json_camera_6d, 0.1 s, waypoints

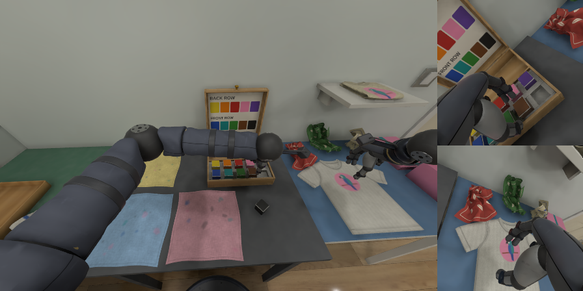R 468 79 507, 0 74 67, 37 -62 69, 51, tips 14 14 124, 24 80 125, 6 81 125, -9 40 66, -22 39 59. L 152 80 576, 0 74 67, -13 67 -73, 40, tips 15 -20 124, 24 -75 125, 7 -75 125, -10 -40 66, -21 -39 60. Base. Head 5 42. Camera 1370, 0 -74 -67
{"right": {"position": [0.468, 0.079, 0.507], "rotation": [-0.928, -0.247, 0.278, 0.371, -0.622, 0.689], "gripper": 0.051, "thumb": [0.014, 0.014, 0.124], "index": [0.024, 0.080, 0.125], "middle": [0.006, 0.081, 0.125], "ring": [-0.009, 0.040, 0.066], "little": [-0.022, 0.039, 0.059]}, "left": {"position": [0.152, 0.080, 0.576], "rotation": [0.992, 0.083, -0.095, -0.127, 0.666, -0.735], "gripper": 0.040, "thumb": [0.015, -0.020, 0.124], "index": [0.024, -0.075, 0.125], "middle": [0.007, -0.075, 0.125], "ring": [-0.010, -0.040, 0.066], "little": [-0.021, -0.039, 0.060]}, "base": [0.000, 0.000, 0.000], "head": [0.088, 0.731]}

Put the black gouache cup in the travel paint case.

{"right": {"position": [0.468, 0.079, 0.507], "rotation": [-0.933, -0.241, 0.267, 0.359, -0.625, 0.693], "gripper": 0.051, "thumb": [0.015, 0.014, 0.124], "index": [0.024, 0.080, 0.125], "middle": [0.006, 0.079, 0.126], "ring": [-0.009, 0.040, 0.066], "little": [-0.021, 0.039, 0.059]}, "left": {"position": [0.151, 0.101, 0.555], "rotation": [0.942, 0.221, -0.252, -0.335, 0.627, -0.703], "gripper": 0.045, "thumb": [0.015, -0.017, 0.124], "index": [0.024, -0.075, 0.125], "middle": [0.007, -0.077, 0.125], "ring": [-0.010, -0.040, 0.065], "little": [-0.021, -0.039, 0.060]}, "base": [0.000, 0.000, 0.000], "head": [0.105, 0.731]}
